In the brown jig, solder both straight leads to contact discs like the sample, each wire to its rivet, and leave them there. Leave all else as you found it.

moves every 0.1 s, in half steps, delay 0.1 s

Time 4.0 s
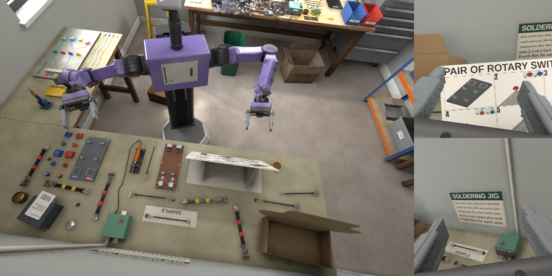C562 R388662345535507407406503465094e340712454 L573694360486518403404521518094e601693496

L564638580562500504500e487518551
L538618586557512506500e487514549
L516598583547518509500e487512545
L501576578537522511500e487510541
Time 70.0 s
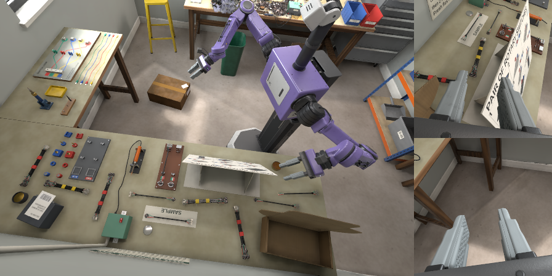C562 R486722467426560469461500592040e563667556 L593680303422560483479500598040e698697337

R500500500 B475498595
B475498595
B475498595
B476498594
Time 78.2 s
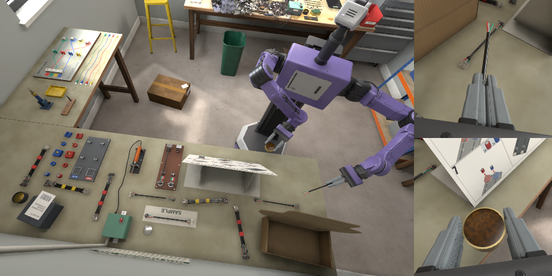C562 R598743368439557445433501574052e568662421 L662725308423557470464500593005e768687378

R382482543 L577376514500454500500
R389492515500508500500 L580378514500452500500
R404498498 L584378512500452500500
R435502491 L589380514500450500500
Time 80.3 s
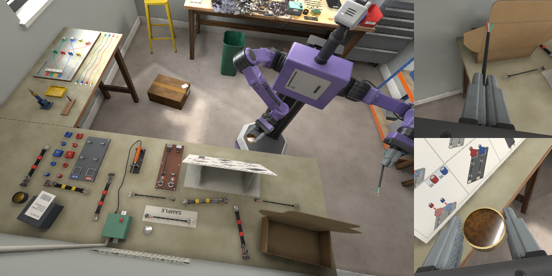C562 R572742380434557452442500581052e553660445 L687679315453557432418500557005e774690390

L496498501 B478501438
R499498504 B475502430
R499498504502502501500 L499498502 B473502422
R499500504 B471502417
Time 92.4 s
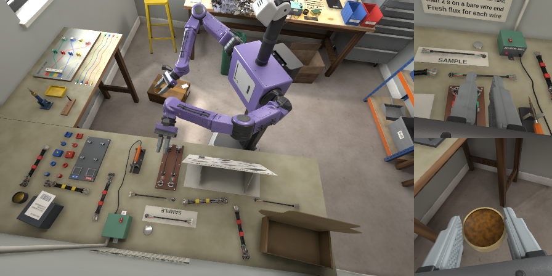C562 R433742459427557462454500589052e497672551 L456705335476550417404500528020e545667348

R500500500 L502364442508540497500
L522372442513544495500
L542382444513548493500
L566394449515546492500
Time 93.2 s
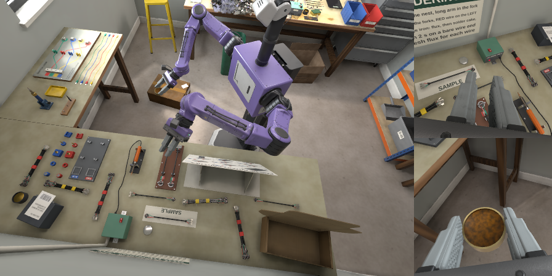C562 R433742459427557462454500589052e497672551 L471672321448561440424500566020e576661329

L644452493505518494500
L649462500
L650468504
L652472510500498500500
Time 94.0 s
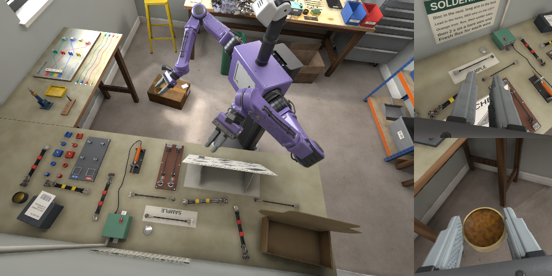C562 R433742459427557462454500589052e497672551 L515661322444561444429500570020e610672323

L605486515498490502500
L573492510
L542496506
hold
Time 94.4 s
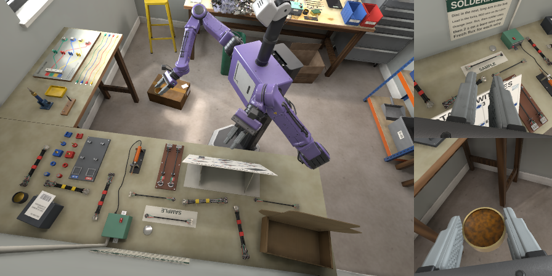C562 R433742459427557462454500589052e497672551 L528660324446560441427500568020e617676323

L506500501
hold
hold
hold
B501500507
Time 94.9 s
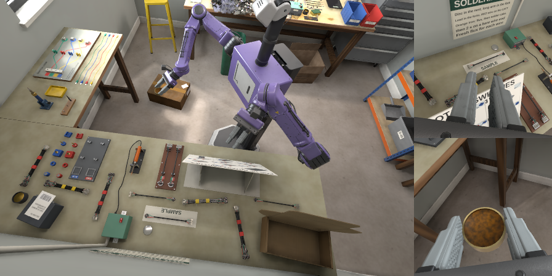C562 R433742459427557462454500589052e497672551 L529660324446560441426500567020e617676323

B503500520
R500500498 B506500539
L500502496 B509500555
R501500494 L503502494 B511501568
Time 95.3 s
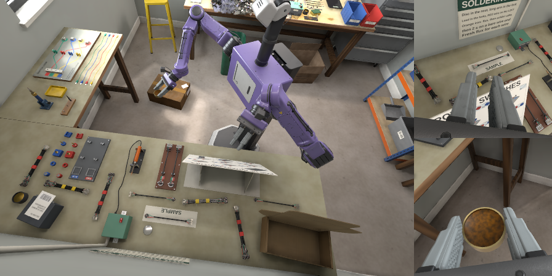C562 R432742449430557457448500585052e487672542 L536659320451560437422500562020e627676325

R499500494 B512501574
R501498496 B512501575
B511501570
B510501562
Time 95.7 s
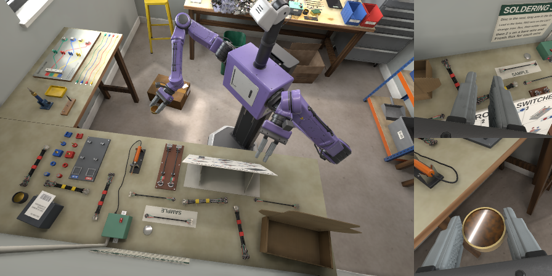C562 R432742414440557444432500573052e468672516 L561660309464561429411500545020e648677333

B508500549
B505500533
R498500504 B503500516
L498498504 B508500509
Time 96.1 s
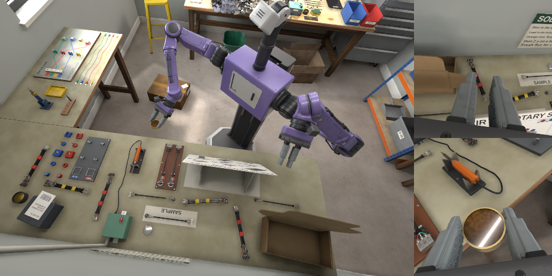C562 R436742393447557437423500564052e460672502 L577660305473561425406500534020e659677338

R499500506 L496498503 B519500514
L494500499 B534501527
R495506493 B547502540
B558503548
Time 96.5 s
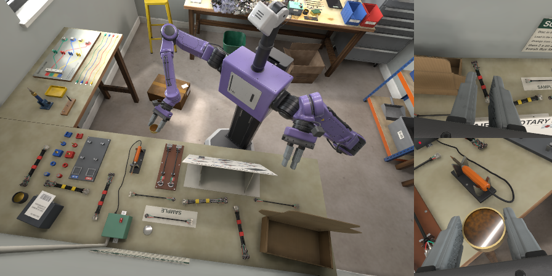C562 R434741381451557434420500560052e449672486 L578659300477560423404500529020e658676335

L499504490 B565503552
R502500497 B568503554
B567503554
B562503552
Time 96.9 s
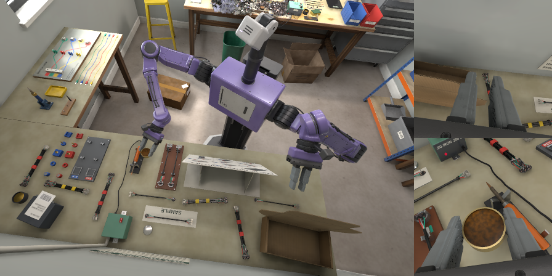C562 R428742340461557428412500548052e428672446 L583660280488560421401500515020e657676327

B555503545
B544502536
B531501524
R501494507 B516501512
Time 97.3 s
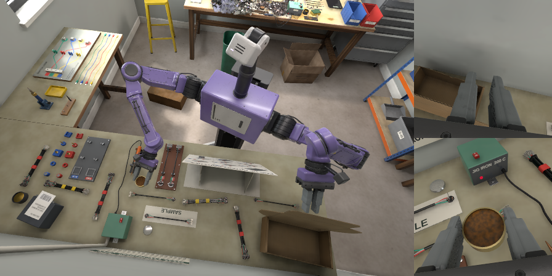C562 R429743305470558424407500537052e417672415 L590660265498561421400500503020e657676322

R498494510 L500496511
hold
hold
hold
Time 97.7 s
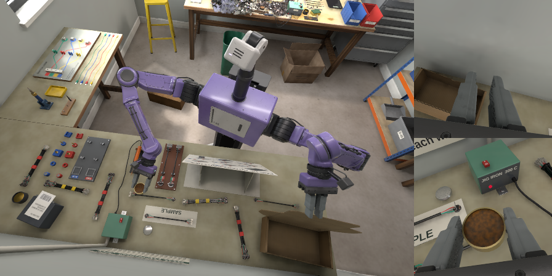C562 R429742303470557423407500536052e417672414 L590659265499560420400500502020e657676322

R500502497
hold
hold
hold
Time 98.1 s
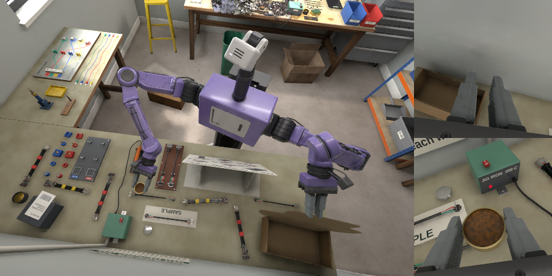C562 R429742303471557423407500536052e417672414 L590660264499561420400500501020e657676322

hold
hold
R499510482500492500500 B500500500
R497520464500484500500
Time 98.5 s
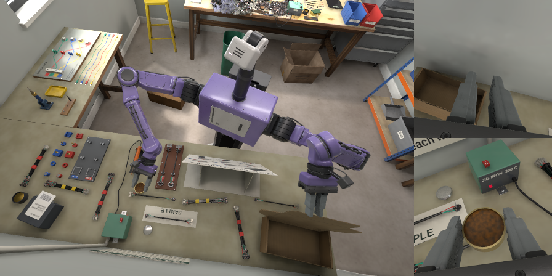C562 R429742303471557423407500536052e417672414 L591660264499560420400500501020e657676322

R488526440500474500500
R479528424500468500500
R471532418500466500500
R469536425500470500500
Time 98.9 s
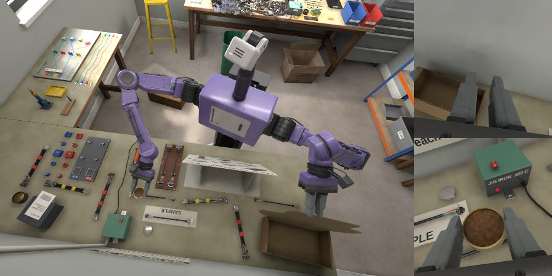C562 R428746295480557421403500524052e417672407 L591660265499560420400500501020e657676322

R474542445500478500500
R482542465500486500500
R489532483
hold
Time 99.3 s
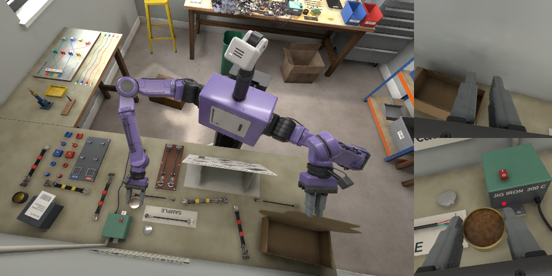C562 R424752286489558419401500513052e417676400 L590660264499560420400500501020e657676322

hold
R500502500
hold
hold
R500512500
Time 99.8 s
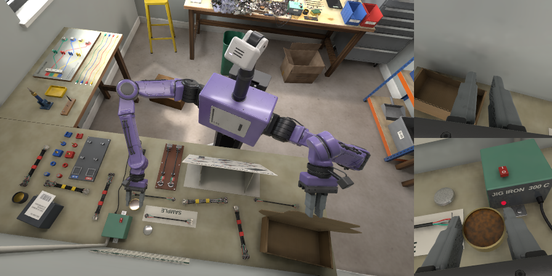C562 R423753285490558419401500512052e417677400 L591660264499560420400500501020e657676322

R500524500
R500538500
R499544501
R499544501
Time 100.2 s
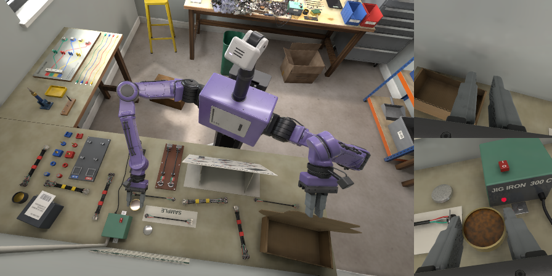C562 R423758285490558419401500512052e417680399 L591660264499560420400500501020e657676322

R500540503
R501530501
R501522501
R500514500
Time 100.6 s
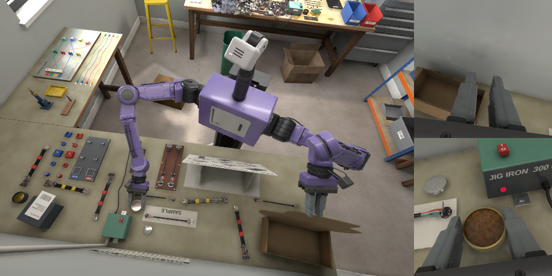C562 R423763285490558419401500512052e416685399 L591660264499560420400500501020e657676322

hold
hold
hold
R500504500500498500500
hold
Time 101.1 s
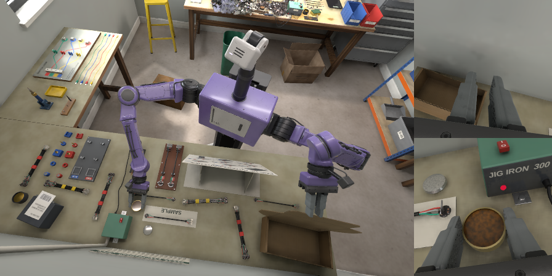C562 R423764285490557419401500512052e416685399 L591660265499560420400500501020e657676322

hold
hold
R500500500
hold
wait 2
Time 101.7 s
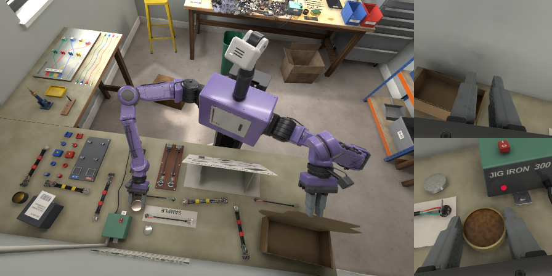C562 R423764285491557419401500511052e416685399 L591660264499560420400500501020e657676322

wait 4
R500500500500500500511
hold
hold
R500492500
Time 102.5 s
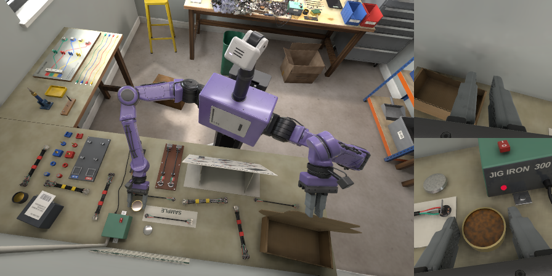C562 R423764285491557419401500511063e416685399 L591660264499560420400500501020e657676322

R500480500
R500462506
R500448511499502499500
R496442534497502500500
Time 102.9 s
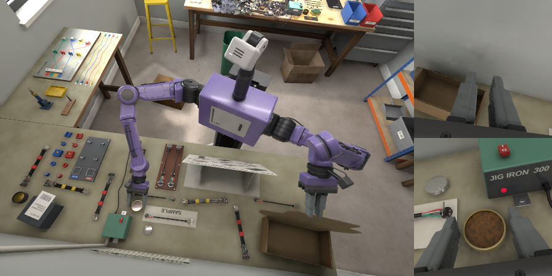C562 R423761286491557419401500511063e416682400 L590660264499560420400500501020e657676322

R495442559493504501500
R489446592490504501500
R486450618486506502500
R483452630487506501500
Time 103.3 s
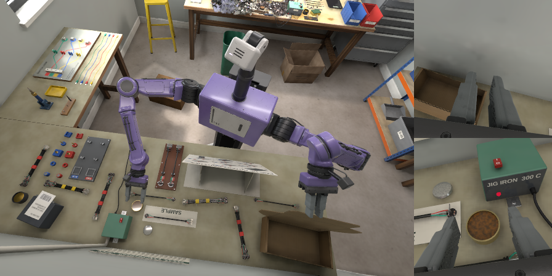C562 R422752295489555417401500513063e415680415 L591660264499561420400500501020e657676322

R485454623489506502500
R491452611492504500500e547622682
R494446606e572644673
R490436613e594634661
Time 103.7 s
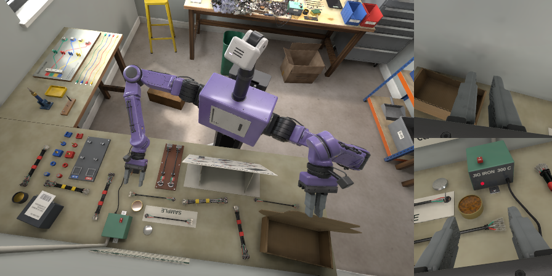C562 R419745313485550414401500517063e420695442 L590660265499560420400500502020e657676322

R479430625
R472430635504498502500
R470450639506496500500
R474478638508494500500
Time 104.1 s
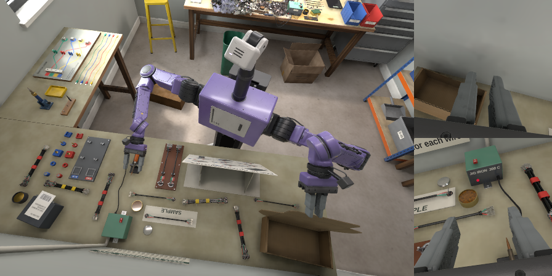C562 R417735331486549414401501516063e436708463 L591660265499560420400500501020e657676322

R480514627506492500500
R484544610503492500500
R491562582
R495566554
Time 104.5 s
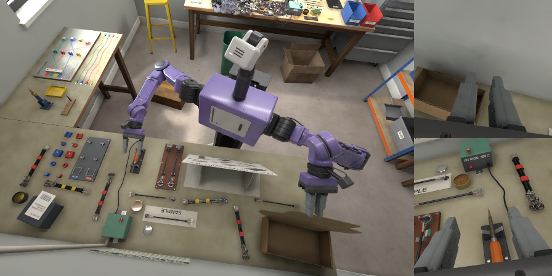C562 R414736349489552415401500513063e451710475 L591660264499560420400500501020e657676322

R497552530
R498532513500500500500
hold
hold
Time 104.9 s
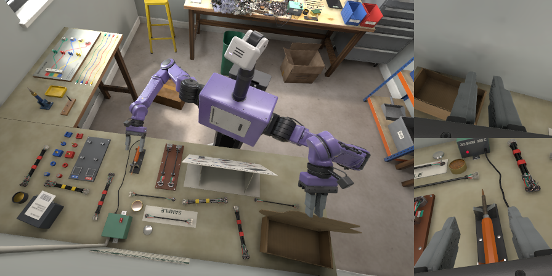C562 R414744354490552415401500512063e455711477 L591660264499560420400500501020e657676322

hold
hold
R498512483
R497524467500498500477
R495540453
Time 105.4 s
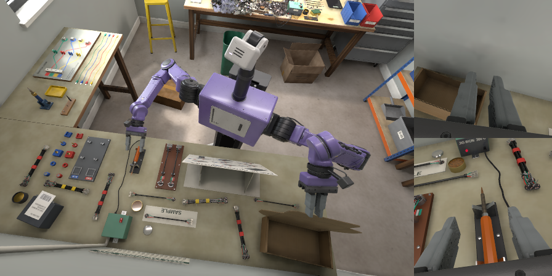C562 R414744353490552415401500512063e453711476 L591660265499560420400500501020e657676322

R495550450
R496554460
R497552473
R499544487
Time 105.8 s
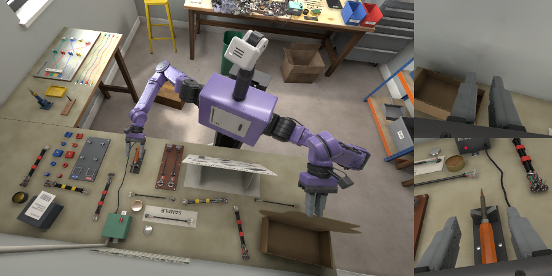C562 R413752346491551415401500511040e446712471 L590660264499560420400500501020e657676322

R499536496
R500524500
hold
hold
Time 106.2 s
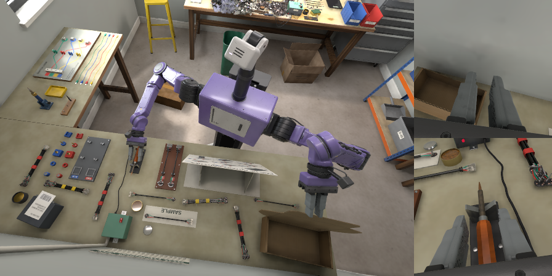C562 R413757345490551415401500511040e445713470 L591660264499560420400500501020e657676322

R500502500
hold
hold
R500500500500500500460
hold
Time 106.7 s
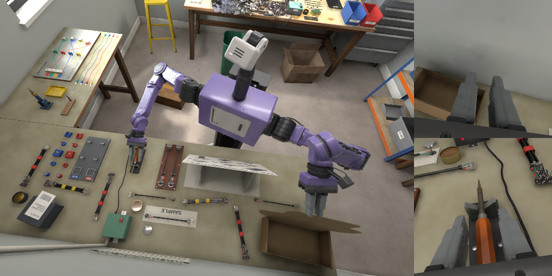C562 R413758345490551415401500511039e445713470 L591660264499560420400500501020e657676322

hold
hold
R500496500
R500482500
R500462500503500500500
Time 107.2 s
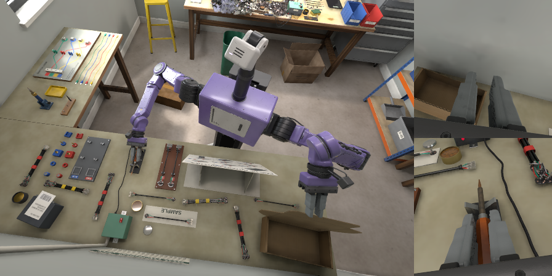C562 R413757345491552415401500511020e445713470 L591660264499560420400500501020e657676322

R499440499506500500500
R499426496510500499500
R499420484514500498500
R497422467521500497500
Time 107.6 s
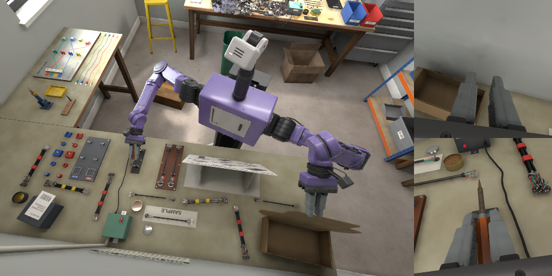C562 R413748345491555417401500511020e444710470 L591660265499560420400500501020e657676322

R494430446531500496500
R492438426540500496500
R490444412547500495500
R488446405551502497500
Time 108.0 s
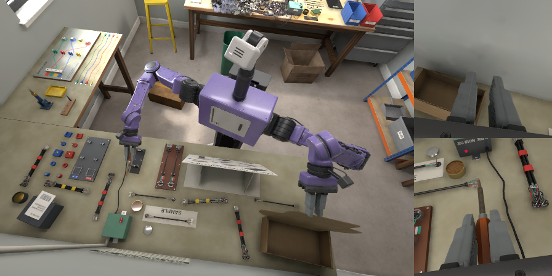C562 R412738336493569428401501511020e429702458 L590660265499560420400500501020e657676322

R487444400551502497500
R490444400551500497500
R493448403551498497500
R497452411548492496500
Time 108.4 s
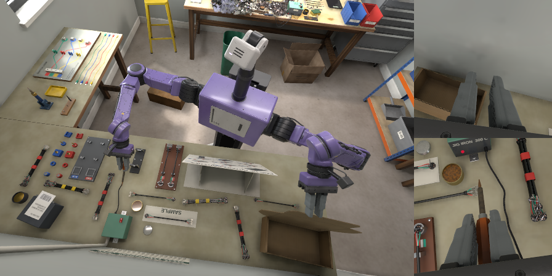C562 R409730321495586449401500511020e417686433 L590660264499560420400500501020e657676322

R500464424543484499500
R504474436537474499500
R505486449530464500500
R506492459527458500500
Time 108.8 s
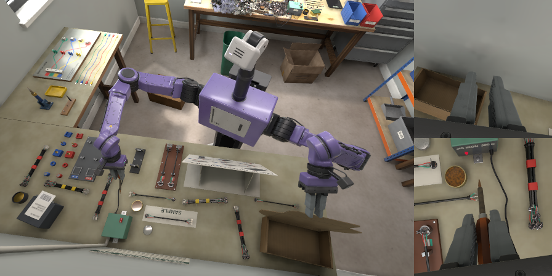C562 R409726310500595468400500501020e416674412 L591660264499560420400500501020e657676322

R506496462524454502500
R506498465522452504500
R510504464521454505500
R513512464520458506500
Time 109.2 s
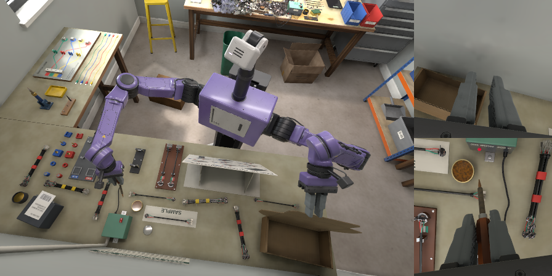C562 R410726305505598481403500477020e419670399 L590660264499560420400500501020e657676322

R524528461514466506500
R534542460508476503500
R543554464503486500500
R542556466499492499500
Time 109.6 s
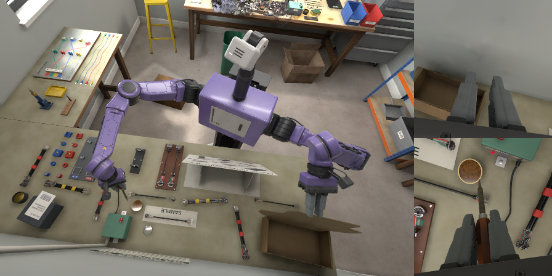C562 R415731299505599488407500462020e422670389 L591660264499560420400500501020e657676322

R531542477
R520526487
hold
hold
